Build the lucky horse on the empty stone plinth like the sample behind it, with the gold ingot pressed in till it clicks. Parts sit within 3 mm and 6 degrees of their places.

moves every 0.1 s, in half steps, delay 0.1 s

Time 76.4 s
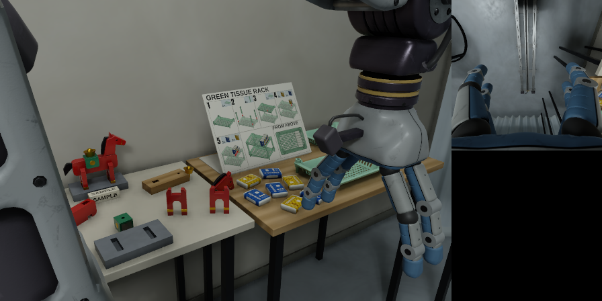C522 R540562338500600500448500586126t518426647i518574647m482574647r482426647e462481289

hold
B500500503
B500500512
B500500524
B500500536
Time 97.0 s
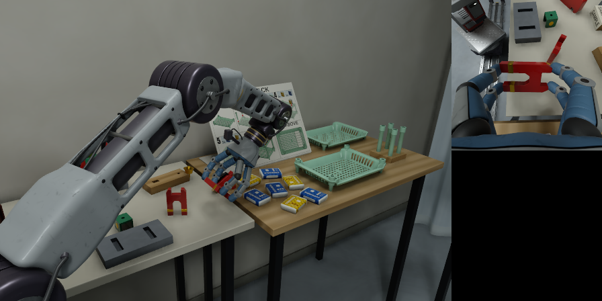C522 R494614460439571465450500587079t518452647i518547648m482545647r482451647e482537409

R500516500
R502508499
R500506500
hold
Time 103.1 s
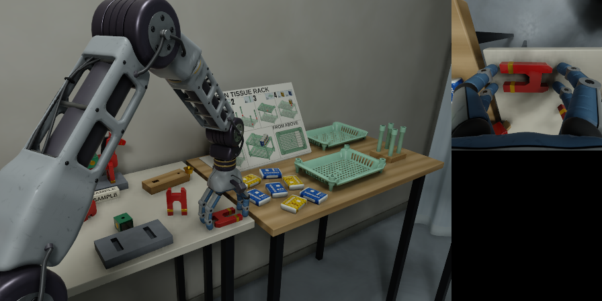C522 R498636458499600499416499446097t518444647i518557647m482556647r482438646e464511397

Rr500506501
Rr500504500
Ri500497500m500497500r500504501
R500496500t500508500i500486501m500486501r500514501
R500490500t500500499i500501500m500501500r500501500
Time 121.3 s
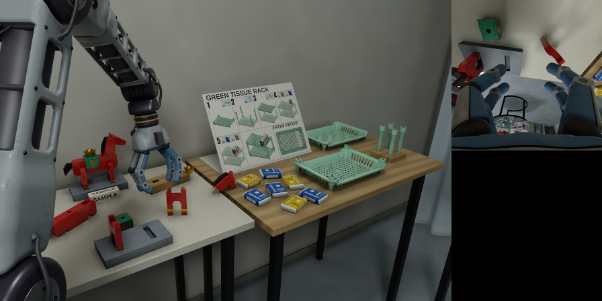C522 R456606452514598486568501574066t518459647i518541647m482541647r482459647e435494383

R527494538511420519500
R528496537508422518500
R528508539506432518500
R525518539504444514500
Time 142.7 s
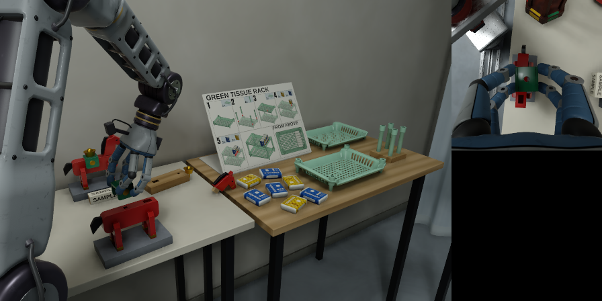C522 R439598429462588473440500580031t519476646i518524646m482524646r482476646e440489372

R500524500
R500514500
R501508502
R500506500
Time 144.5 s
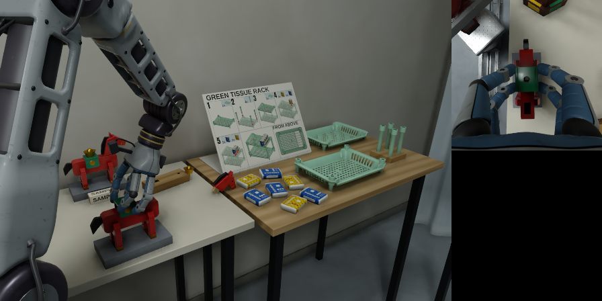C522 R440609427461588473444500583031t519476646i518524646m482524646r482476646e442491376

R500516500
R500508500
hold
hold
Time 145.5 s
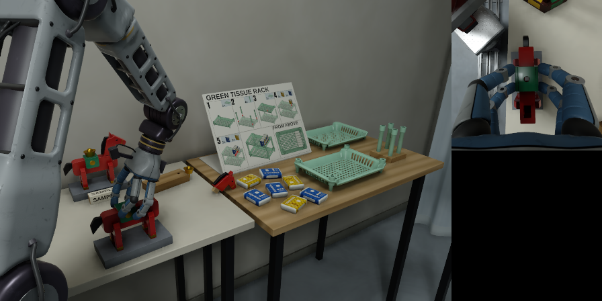C522 R440611427461588473444500583035t519474646i518526646m482526646r482474646e443492378

R500498500t500497500i500502500m500502500r500497500
R500494500t500494500i500505500m500506500r500495500
R500486500m500505501r500495500
R500474500
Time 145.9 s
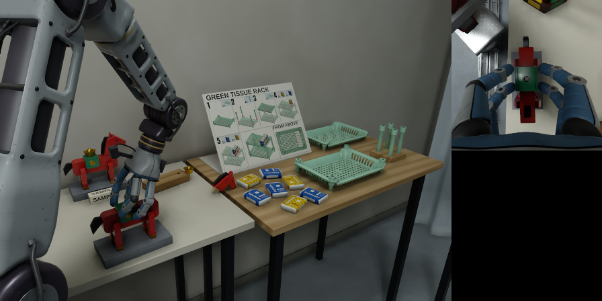C522 R440611427461588473444500583040t519471646i518528646m482528646r482472646e443492378

R500452500
R502436508
R512442544502508496500
R521462587505518493500
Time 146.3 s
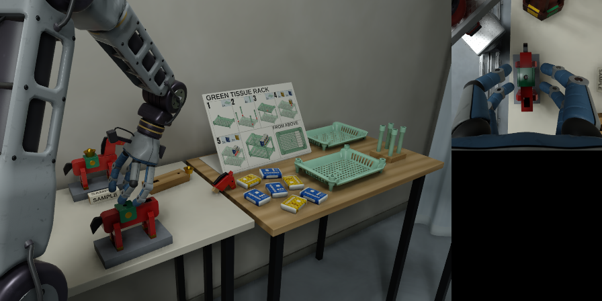C522 R440600429461588474444500583047t519468646i518531646m482531646r482468646e441489373

R527490614506528487500
R529512622509534483500
R530522624508538482500
R530524624508538482500
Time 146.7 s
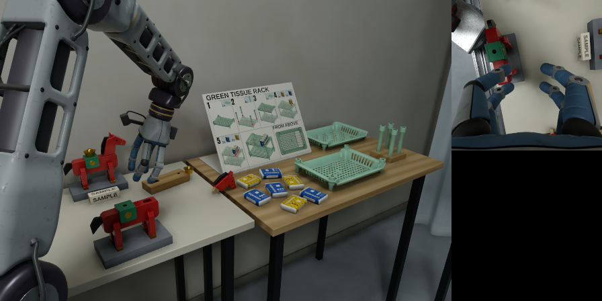C522 R446599452466593486462500593047t519468646i518531646m482531646r482468646e443494381

R530526626507538480500
R530526626506538478500
R530526626504540479500
R530524626504540479500
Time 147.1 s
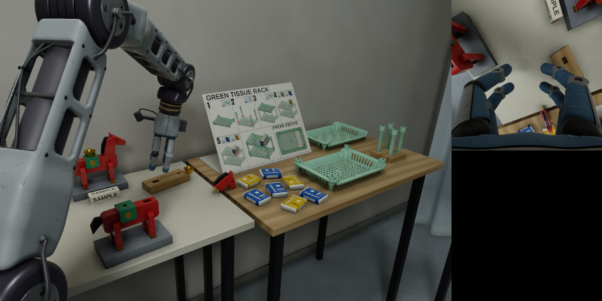C522 R452603475476597495485501599047t519468646i518531646m482531646r482468646e445503395

R530526626501538478500
R528526623500536479500
R526526617498534480500
R524524604499530482500
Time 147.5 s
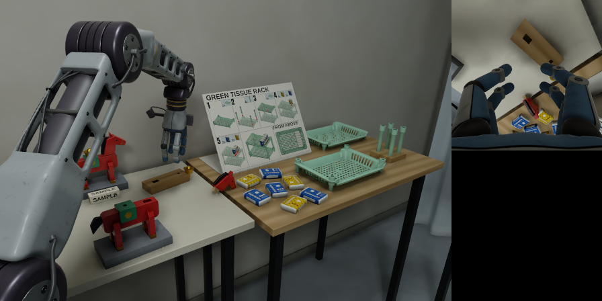C522 R459609505491600500516501599047t519468646i518531646m482531646r482468646e445520413

R520532586500520488500
R517538564500512493500
R510540536
R503534512
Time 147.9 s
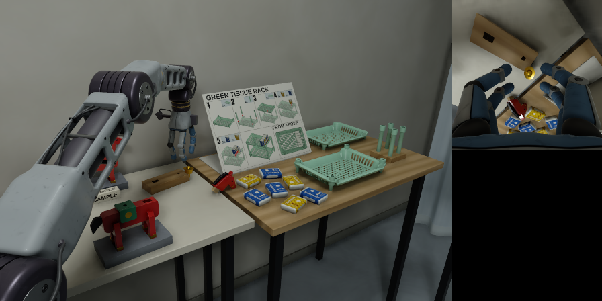C522 R463615521499600500529501596047t519468646i518531646m482531646r482468646e446544427

R501522502
R500516500
R500510500
hold
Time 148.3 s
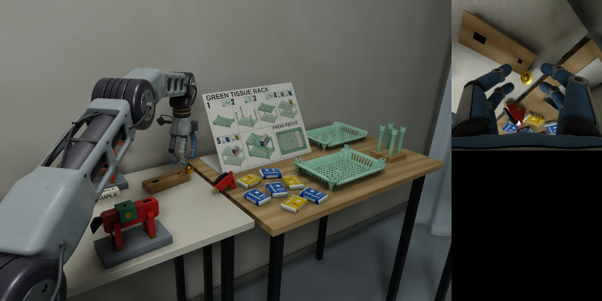C522 R463620521499600500529500596047t519468646i518531646m482531646r482468646e446548429

hold
R500502500
hold
hold
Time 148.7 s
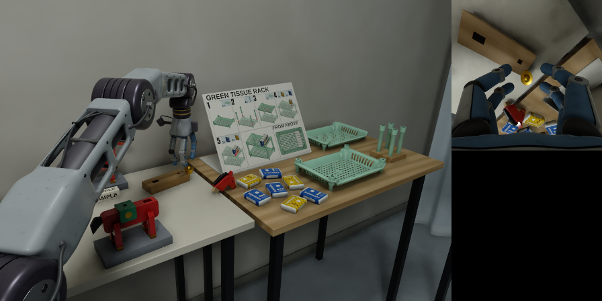C522 R463620521499600500529500596047t519468646i518531646m482531646r482468646e446548429

hold
R497514499
R497530499
R497536499
R498530501
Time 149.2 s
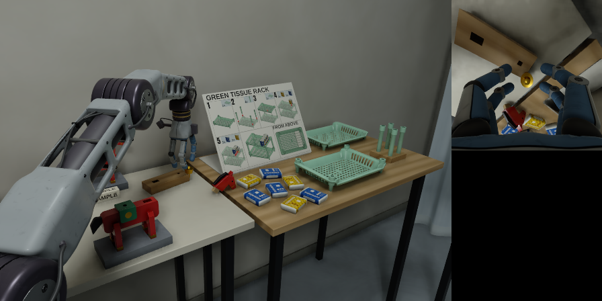C522 R463624521499600500529500596047t519468646i518531646m482531646r482468646e446549429

R498522501
R500516500
R500508500
hold
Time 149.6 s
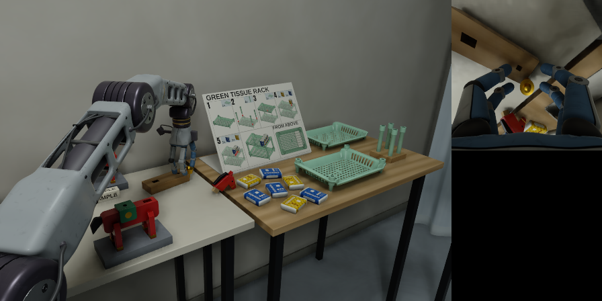C522 R463629521499600500529500596047t519468646i518531646m482531646r482468646e446550430

R500502500
hold
hold
hold
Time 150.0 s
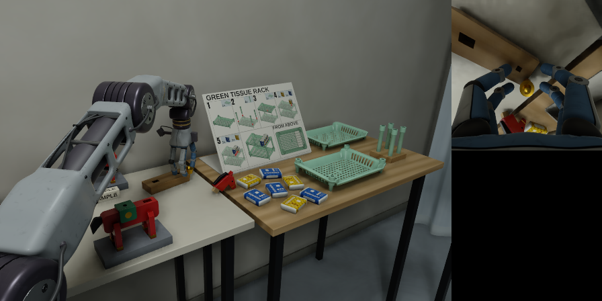C522 R463629521499600500529500596046t519468646i518531646m482531646r482468646e446550430

Rt500503500i500497500m500497500r500503500
Rt500505500i500496500m500495500r500504500
hold
Rt500505500i500496500m500495500r500504500
Rt500504500i500496500m500495500r500504500
Rt500504500m500495500
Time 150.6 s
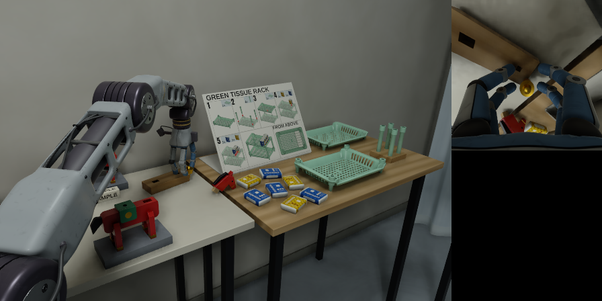C522 R463629521499600500529500596036t519474646i518526646m482525646r482473646e446550430

Rt500504500i500496500m500495500r500504500
Rt500504500i500496500m500495500
Rt500504500m500495500r500504500
Rt500504500i500496500m500495500r500504500
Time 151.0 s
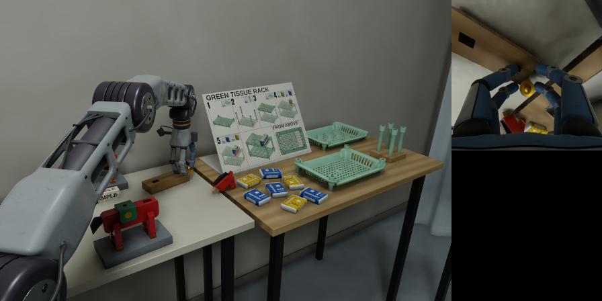C522 R463629521499600500529500596026t519480646i518521646m482519646r482477646e446550430

Rt500504500i500496501m500499500r500504501
Rt500504500m500501500r500504501
Rt500504500i500496500r500499500
Rt500504501i500494500
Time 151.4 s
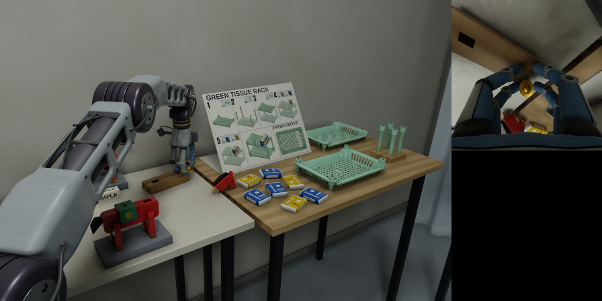C522 R463629521499600500528500596017t519485646i518518647m482519647r482481647e446550430

Rt500504501
Rt500505500i500495500
Rt500506499i500494500
Rt500506499i500494500
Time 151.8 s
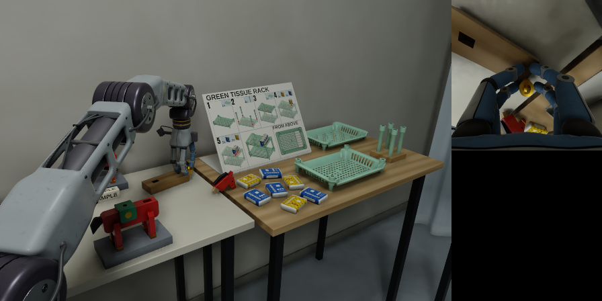C522 R463629521499600500529500596005t519490647i518512647m482519647r482479646e446550430

Rt500505500i500494500
Rt500501500i500497499m500497499r500502500
Rt500506497i500489495m500488496r500511497
Rt500502500i500496499m500497500r500502500
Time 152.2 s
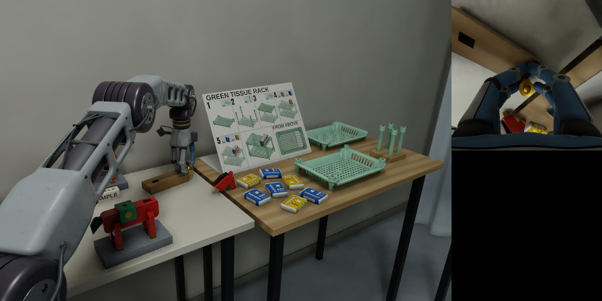C522 R463629521499600500529500596000t519494647i518507647m482518646r482480646e446550430

Rt500502500i500497499m500499500r500501500
Rt500504499i500494498m500496499r500504499
hold
Rt500505497i500492497m500495498r500506498
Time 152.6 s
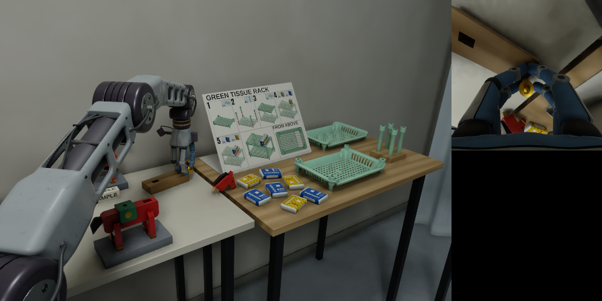C522 R463629521499600500529500596000t519495647i518507647m482517647r482480646e446550430

Rt500505498
Rt500504498i500493497r500505499
Rr500505499
Ri500494497
Rt500503498m500495499
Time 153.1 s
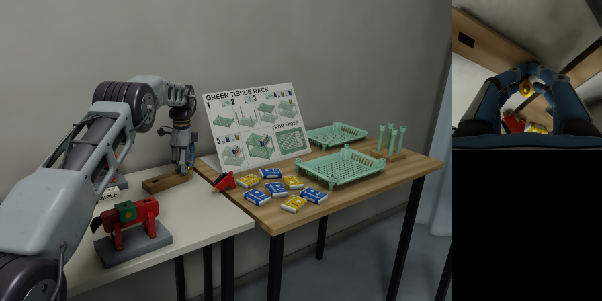C522 R463629521499600500529500596000t519495647i518507647m482517646r482481646e446550430

R500488500
R500470500
R497448488503498501500
R490436464500494500500i500495498
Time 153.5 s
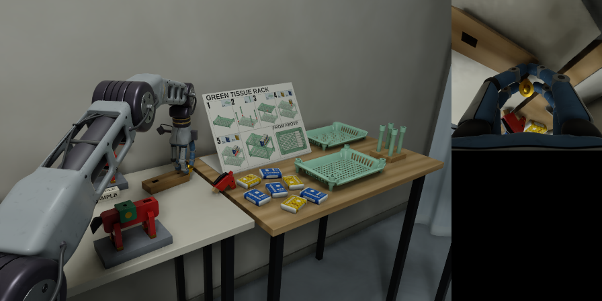C522 R463627521499600500529500596000t519494646i518507647m482517647r482481646e446549430

R482436437500488500500
R475452417500480500500t500503498
R472460401500472500500
R469466391499468498500
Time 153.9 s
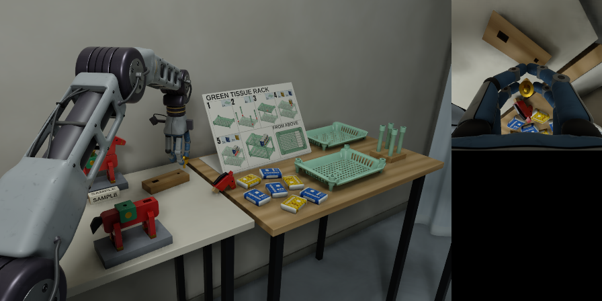C522 R459615510499600501520499598000t519494646i518507647m482517647r482481647e444528419

R467468385497468499500
R466468383497468499500t500503499i500496498
R469468384498468501500
R467466385498466501500
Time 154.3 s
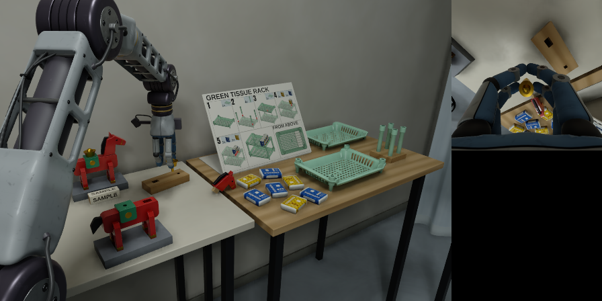C522 R453608486500600501497499600000t519494646i518506647m482517647r482481647e439507401

R467468385497466499500
R466468383499466498500
R466468383500468500500
R467466385498468501500
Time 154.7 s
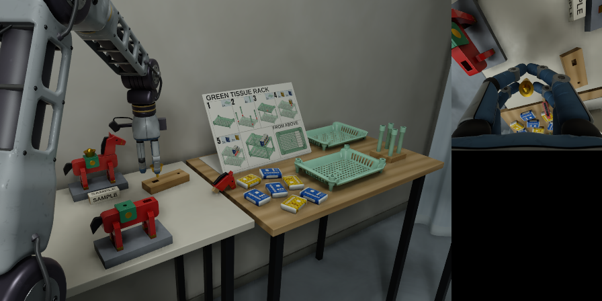C522 R446601462500600501473499596000t519494646i518507647m482517647r482481647e434492380

R467466385497468499500
R467466385497468499500t500502498
R469478395498474501500
R474496411498482501500
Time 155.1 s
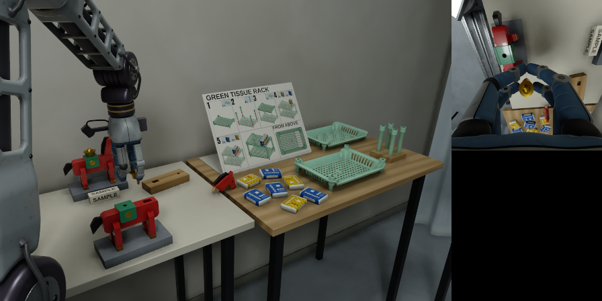C522 R439594438500600501451499587000t519494646i518507647m482517647r482481647e430483357

R483512438
R493522472t500503499
R500526496
R499520503
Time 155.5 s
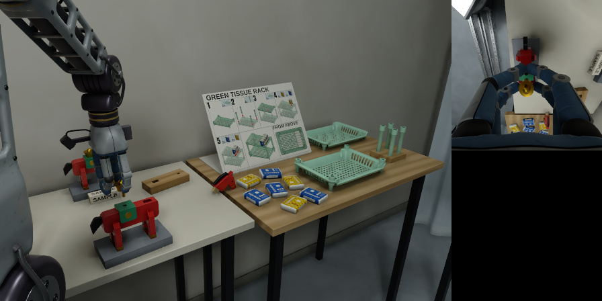C522 R435596424500600500444500583000t519493645i518506646m482517647r482481647e428481345

R498512501
R500506500
hold
R500502500
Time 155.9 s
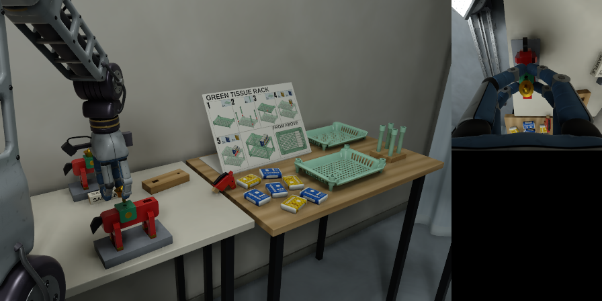C522 R435599424500600500444500583000t519493646i518506646m482517647r482481647e429481348

hold
Ri500497498
Rt500502499
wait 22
R500502500499498498500
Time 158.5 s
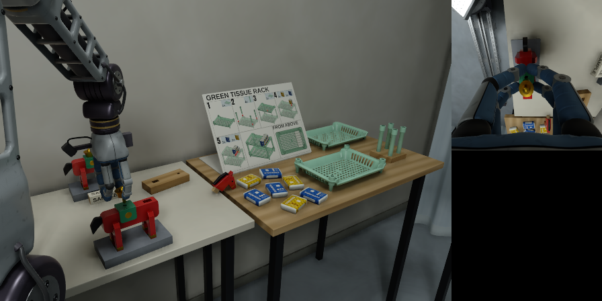C522 R435599424500600500445500583000t519494646i518507646m482517647r482481647e429481348

R503506501497496499500
R501510502
R500510500t500503499
R500510500
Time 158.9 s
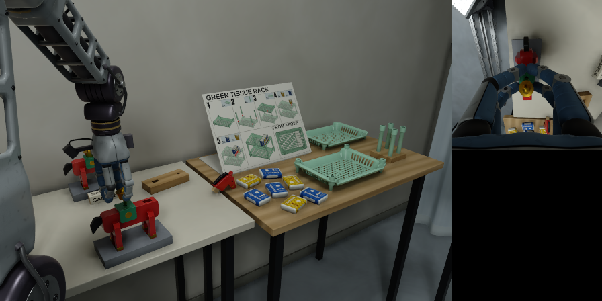C522 R436600424500600499443501582000t519494646i518507646m482517647r482481647e429482349

R500512500
R500514500t500502499i500496499
R500514500
R500514500
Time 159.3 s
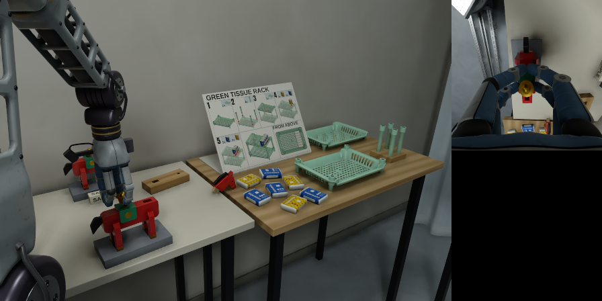C522 R436603424500600499443501582000t519494646i518507646m482517647r482481647e429482351

R500512500
R500508500
hold
hold
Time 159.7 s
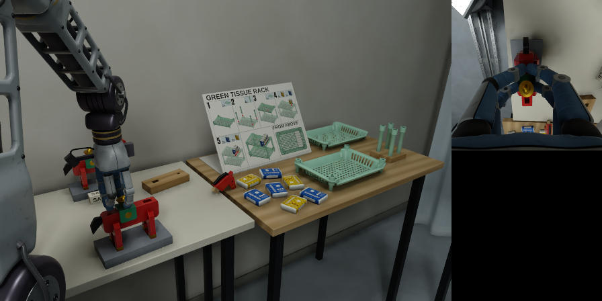C522 R436605424500600499443501582000t519494646i518507646m482517647r482481646e429482353

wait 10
R500498500t500501500i500498499m500496499r500504499
Rt500492500i500507500m500501499r500500499
Rt500481501i500518501m500507500r500495500
Rt500479500i500521501m500509500r500493500
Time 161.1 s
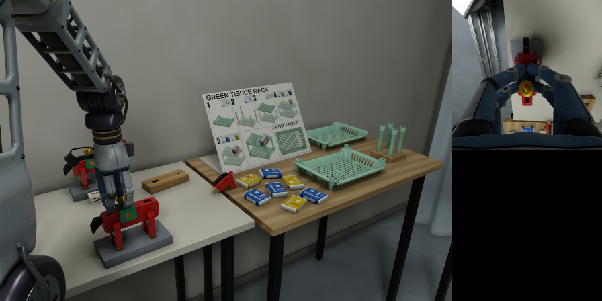C522 R436605424500600499443501582005t519489646i518510646m482518646r482480646e429482352

Rt500487500m500508500
Rm500504500
Ri500502500
hold
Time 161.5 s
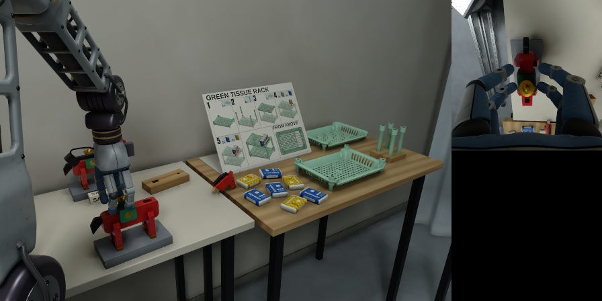C522 R436605424500600499443501582040t519472646i518528647m482526647r482474647e429482352

Rt500501500
R500496500
R500488500
R502480499i500499499
R502476499503500501500
R502474499i500499500
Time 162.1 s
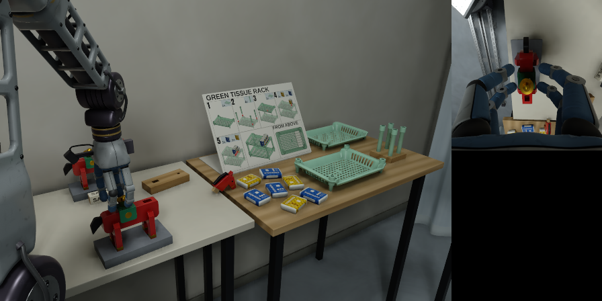C522 R436603424500600499443501582039t519473646i518528647m482526647r482474647e429482351

R500480500
R500488500500502500500
hold
hold
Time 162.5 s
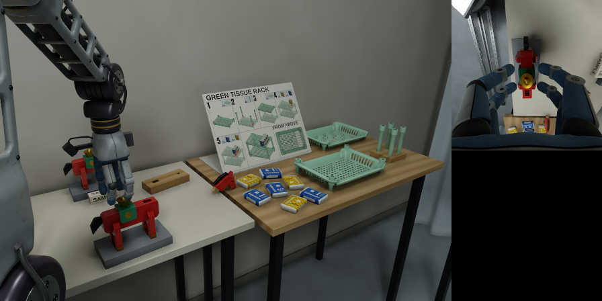C522 R436599424500600500444500583038t519473646i518527647m482526647r482474647e429481347

R500500500
hold
Ri500498500m500498500r500502500
Rt500504501i500495500m500495500r500505500
Ri500495500
Rt500505500i500495500m500495500r500505500
R502502499t500506500i500495500m500495500r500505500
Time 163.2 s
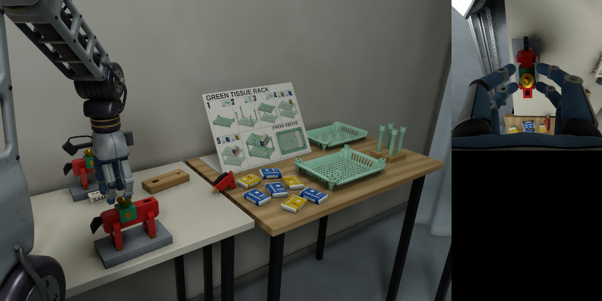C522 R436598424500600500444500583031t519476647i518523647m482523647r482477647e429481347

Rt500506500i500495500m500495500r500505500
R500502500t500505500i500495500m500495500r500505500
R500502500t500506500i500494500m500495500r500505500
R500504500t500506500i500494500m500495500r500505500
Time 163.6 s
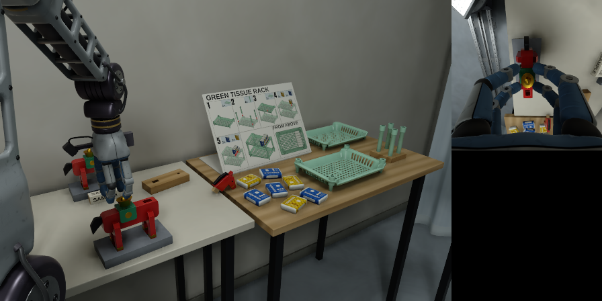C522 R436599424500600500444500583018t519483647i518517647m482517647r482483647e429481347

R500508500t500506500i500494500m500495500r500505500
R500510500t500506500i500494500m500495500r500505500
R500512500t500506500i500494500m500495500r500505500
R500514500t500506500i500494500m500495500r500505500
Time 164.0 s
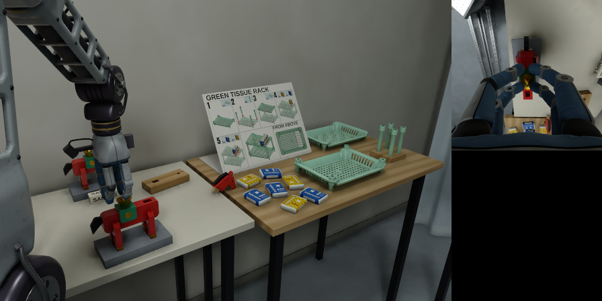C522 R436600424500600500444500583004t519490647i518510647m482511647r482489647e429481348

R500518500t500502500i500498500m500499500r500501500
R500524500t500505497i500491496m500492497r500509496
R500530500t500503498i500495497m500495499r500506498
R499534498i500495497m500495499
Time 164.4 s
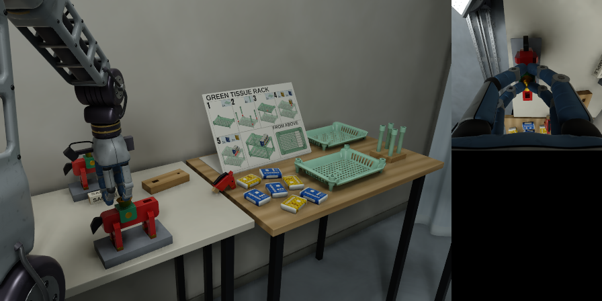C522 R436601424500600501444499583000t519494647i518507648m482509646r482490646e429482349

R501534497
R501534497
Rm500495500
hold
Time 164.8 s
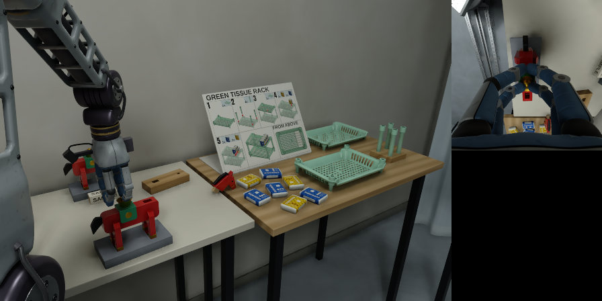C522 R436602424501600502444499583000t519494647i518507646m482510644r482490645e429482349

Rr500505500
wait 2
R501518497t500500499i500498499m500497501r500504501
R501506497t500491500i500508500m500506502r500495502
R501494497t500481500i500518500m500515502r500486502
R500486500t500481501i500520501m500518502r500482502
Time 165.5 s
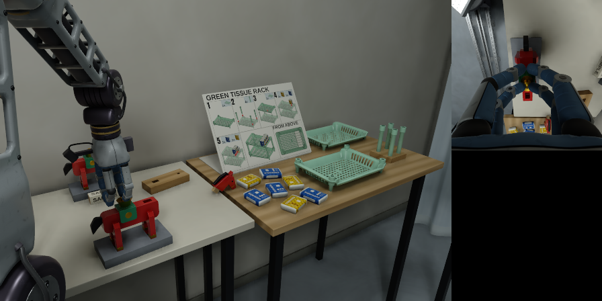C522 R436602424501600501444500583005t519489646i518510646m482511645r482488645e429482349

R500482500498500501500t500487500i500515500m500515501r500485500
R500488500m500507500r500493500
R500494500
Ri500501500
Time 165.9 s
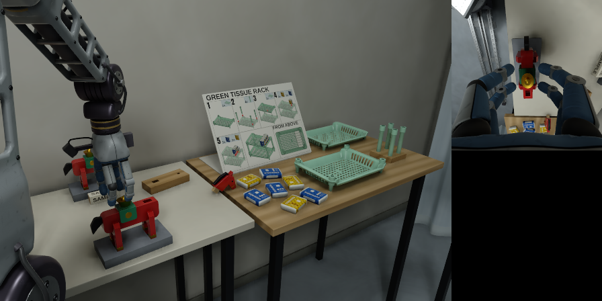C522 R436599424500600500444500583040t519472647i518528646m482528647r482472646e429481348

R500502500
R500508500
R500516500
R500520500
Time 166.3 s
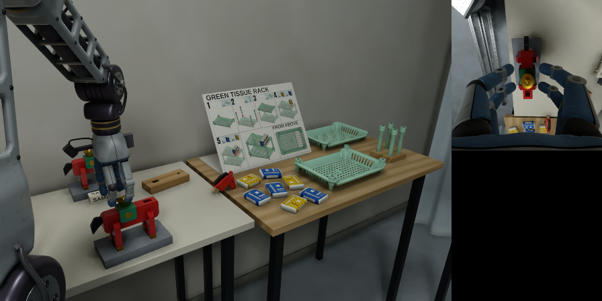C522 R436599424500600500444500583040t519472647i518528646m482528646r482472647e429481348

R500524500
R500524500
R500518500
R500510500
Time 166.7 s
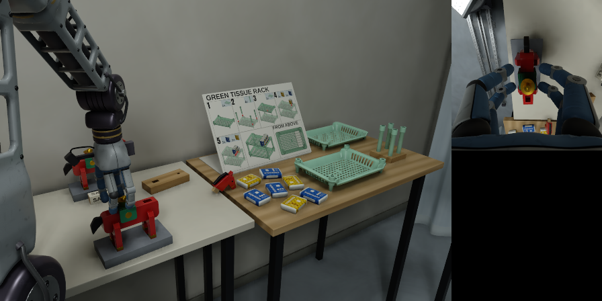C522 R436605424500600500444500583040t519472647i518528646m482528646r482472647e429482351

hold
R500502500
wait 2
R500502500t500504500i500497500m500497500r500504500
Rt500507500i500493500m500493500r500507500
